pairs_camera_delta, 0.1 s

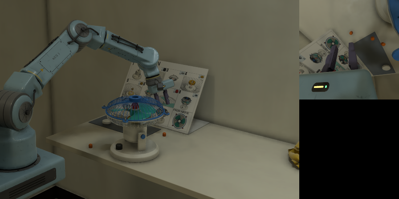R 43 19 1877, 26 95 18, -87 31 -38, 29. Camera 735, 2 -95 -30

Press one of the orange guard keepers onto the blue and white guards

position x=-1 y=+42 z=+23 rotation rx=-8.2 ry=-15.8 rz=-5.3
